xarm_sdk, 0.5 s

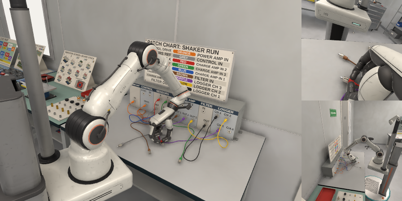R 482 100 6, -12 -25 -96, -96 28 4, 0, tips 25 53 154, 26 79 156, 9 62 95, -14 58 84, -31 58 76. Base. Camera -153 -669 705, 54 74 -41, 82 -58 3
arm.set_servo_cartesian([481.6, 100.2, 5.7, 177.5, -16.0, -105.7])
arm.set_gripper_position(0)
arm.move_thumb(24.7, 52.6, 154.2)
arm.move_index(26.2, 79.3, 156.2)
arm.move_middle(9.2, 62.1, 94.7)
arm.move_ring(-13.9, 57.8, 84.4)
arm.move_little(-30.5, 58.2, 76.5)
base.move(0.0, 0.0, 0.0)

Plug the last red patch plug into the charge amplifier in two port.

arm.set_servo_cartesian([482.9, 110.7, 27.4, 181.9, -16.6, -134.5])
arm.set_gripper_position(1)
arm.move_thumb(25.6, 63.3, 149.1)
arm.move_index(27.8, 68.8, 150.4)
arm.move_middle(9.3, 63.6, 89.7)
arm.move_ring(-14.8, 59.8, 79.5)
arm.move_little(-30.6, 59.4, 72.5)
base.move(0.1, -0.2, 0.0)
